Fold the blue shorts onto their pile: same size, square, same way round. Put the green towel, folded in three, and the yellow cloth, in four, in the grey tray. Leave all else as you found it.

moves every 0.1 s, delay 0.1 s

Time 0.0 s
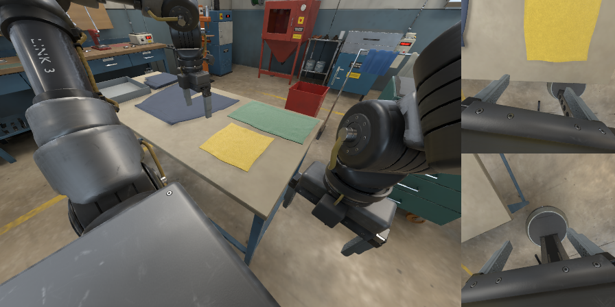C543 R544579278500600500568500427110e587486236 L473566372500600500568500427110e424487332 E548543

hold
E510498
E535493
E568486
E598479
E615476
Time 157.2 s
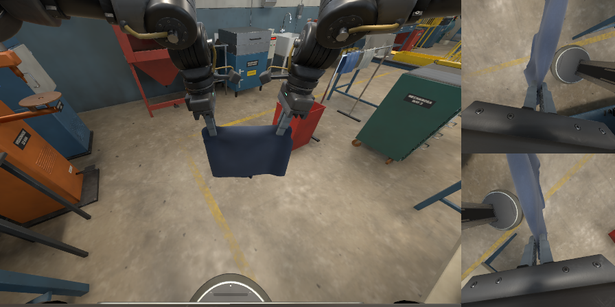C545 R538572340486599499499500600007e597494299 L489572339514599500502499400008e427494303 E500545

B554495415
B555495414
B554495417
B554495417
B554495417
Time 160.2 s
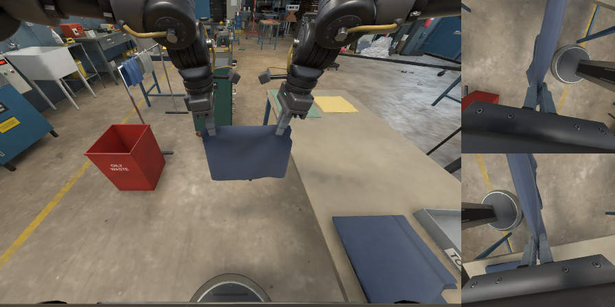C545 R538572340486599500499500600007e596494300 L489572339514599500502500400008e426494303 E500545

B569502507
B569502505
R500500501 B565502503
B561502503
B555502501
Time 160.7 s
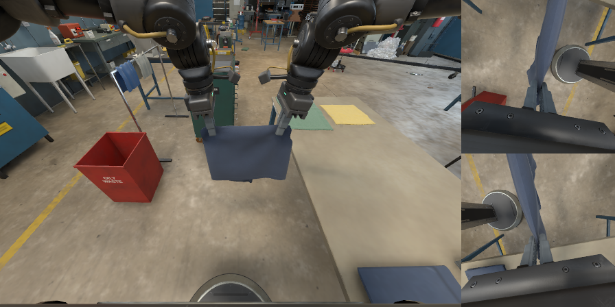C545 R538572340486599499499501600007e596494299 L489572339514599500502499400008e426494302 E500545

B547502499
B539502498
B528501498
B518501497
B507501497
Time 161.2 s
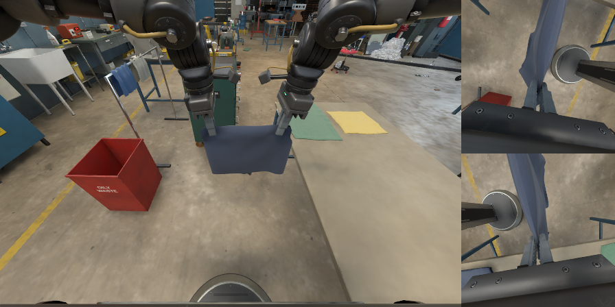C545 R538572340486599499499501600007e596494298 L489572339514599500502499400008e426494302 E500545

B501501494
B499501489
B499501482
B500501476
B500501469
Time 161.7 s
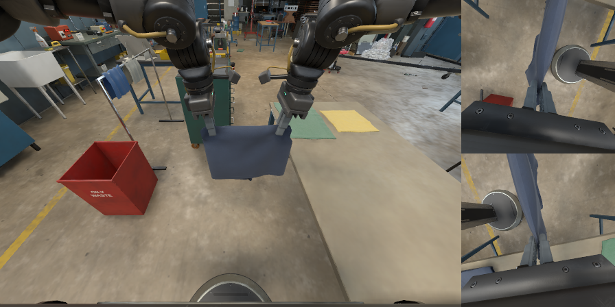C545 R538572340486599500499500600007e597494300 L489572339514599500502500400008e426494303 E500545

R502500500 L501500500 B500501462
B500501455
B500501450
L501499499 B500501444
B500501439
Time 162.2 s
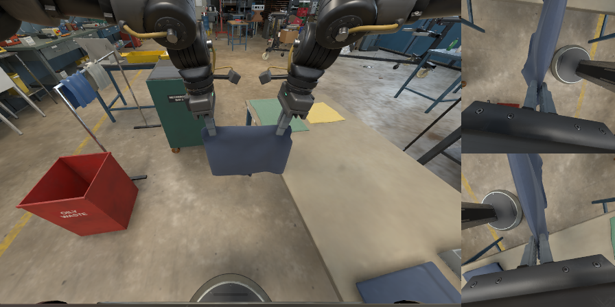C545 R538572340486599500499500600007e597494299 L489572339514599500502500400008e426494303 E500545

B500501434
R501499499 B500501429
L501499499 B501501425
B501502422
B500502419
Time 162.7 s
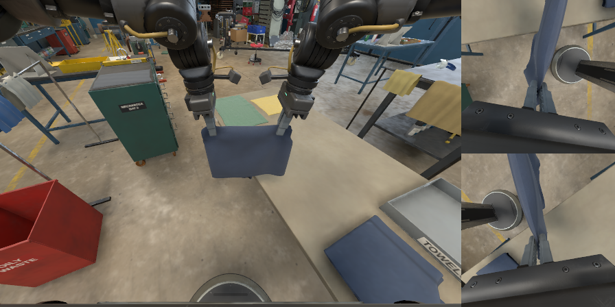C545 R538572340486599500499500600007e597494299 L489572339514599500502500400008e427494303 E500545

L500499500500501500500 B500502417
R501499498 B501502416
B501502413
R501499500500501500500 B501502412
R501499500 B501502415
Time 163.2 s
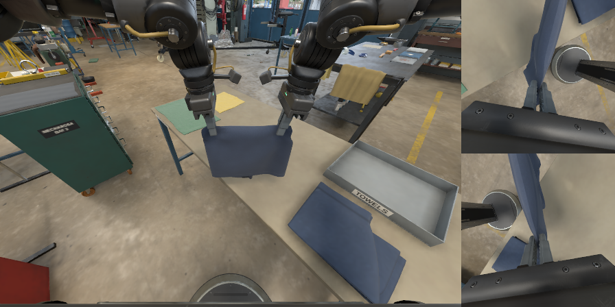C545 R538572340486599500499500600007e597494299 L490572339514599500502499400008e427494303 E500545

B501502415
B501502415
B501502418
B501502420
L499500499 B501502422
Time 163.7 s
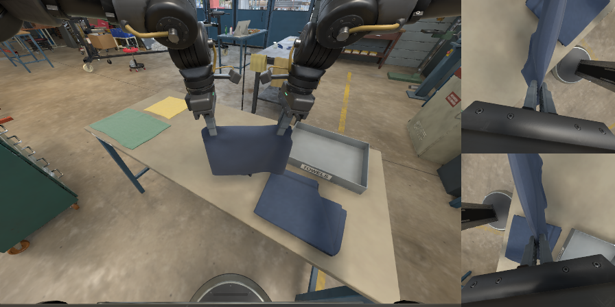C545 R538572340486599500499500600007e597494299 L489572339514599500502499400008e427494303 E500545

B501502427
B502502431
B502502435
B502502439
B502502443
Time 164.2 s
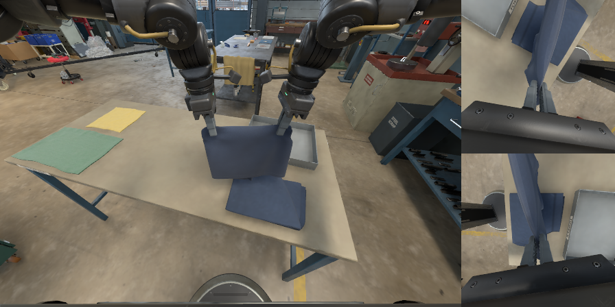C545 R538572340486599500499500600007e595494302 L489572339514599500502500400008e424494301 E500545

B502503450
B502503456
L498499499 B502503462
R498499500 B501503468
B501503475
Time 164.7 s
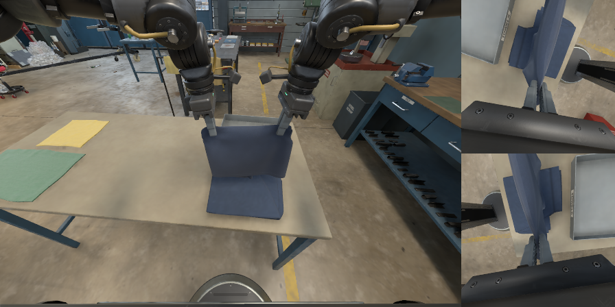C545 R538572340486599500499500600007e597494299 L489572339514599500502500400008e426494303 E500545

L499499499500500500500 B501503483
R499500499 L498499499 B501503491
R498500500 L498500500
hold
hold
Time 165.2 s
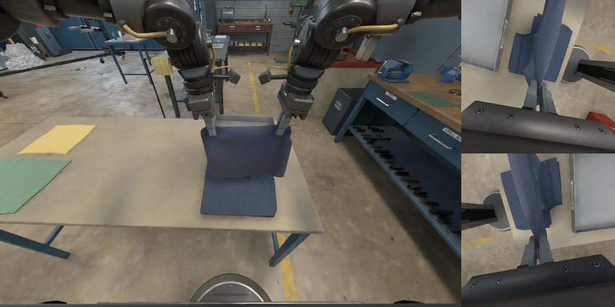C545 R538572340486599500499500600007e596494300 L489572339514599500502499400008e426494303 E500545

hold
hold
B500500500
hold
hold
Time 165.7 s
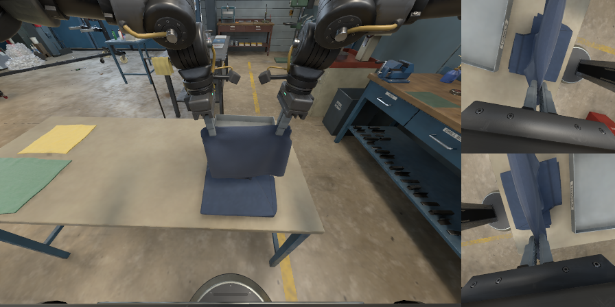C545 R538572340486599500499500600007e596494300 L489572339514599500502499400008e426494303 E500545

hold
hold
hold
hold
hold
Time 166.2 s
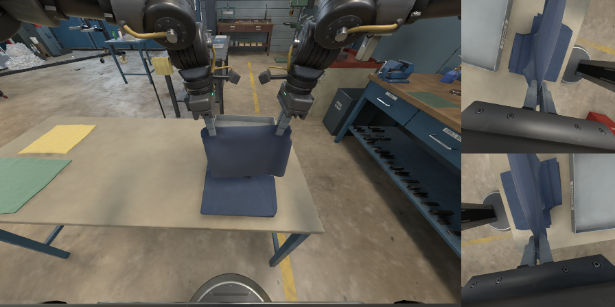C545 R538572340486599500499500600007e596494300 L489572339514599500502499400008e426494303 E500545

hold
hold
hold
hold
hold
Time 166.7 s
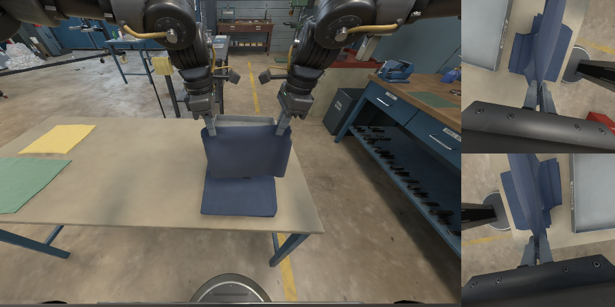C545 R538572340486599500499500600007e596494300 L489572339514599500502499400008e426494303 E500545

hold
hold
hold
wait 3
R500500504 L499500505
R499500510501501500500 L499500511501501500500
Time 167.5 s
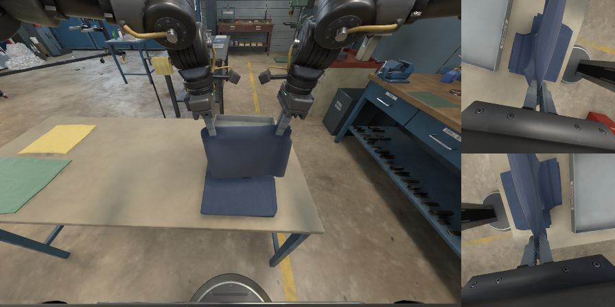C545 R538572341486599500499500600007e596494300 L489572340514599500502500400008e426494304 E500545

R499501517 L498501518
R498502521502501500500 L497502523501501500500
R498502523 L497502526502501500500
R498502524502501500500 L497502526
R499501524 L497501525502501500500
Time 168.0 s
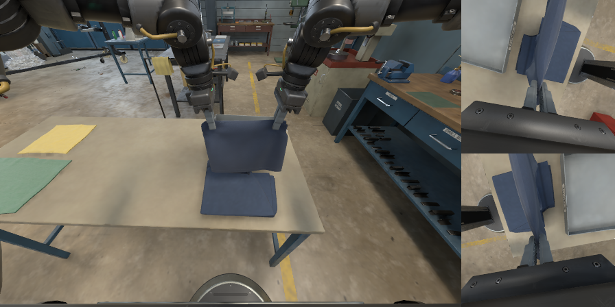C545 R537573350486599502500498600007e592495302 L488573350514599501501501400008e430496305 E500545

R499501524502501500500 L497501525502501500500
R499501523 L497502525503502501500
R499502523502501499500 L497502525
R499502519502501499500 L498501521
R499501514 L498501515501500500500
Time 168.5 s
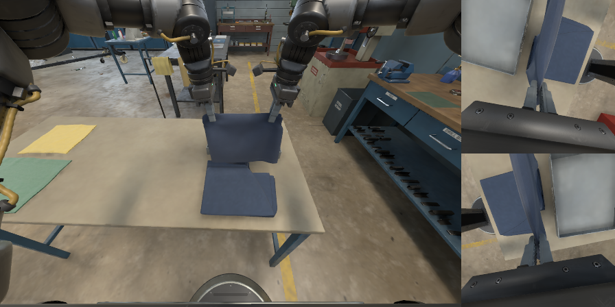C545 R536574363486599505501496600007e583498307 L487574363514599504499504400008e438500308 E500545

R500499507 L499500508
hold
R501499499501500500500
hold
hold
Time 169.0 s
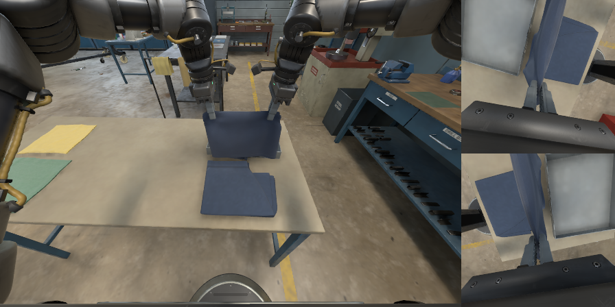C545 R536574365486599506501494600007e582499308 L487574365514599505499505400008e439500309 E500545

hold
hold
R500499499
hold
L499499499
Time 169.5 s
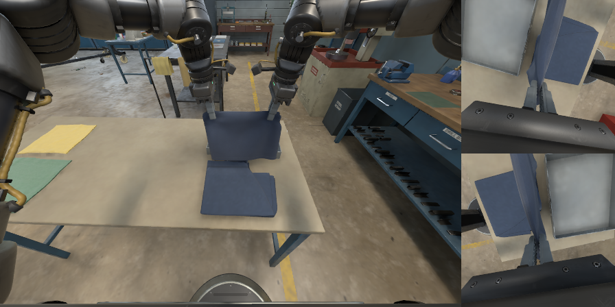C545 R536574365486599506501494600007e582499308 L486574365514599505499505400008e439500309 E500545

R501500499 L499501499
R500504499 L499504499501501500500
R500509499 L499509499
R500514500501500500500 L499513500501500500500
R501516499e507506502 L499517499501500500500
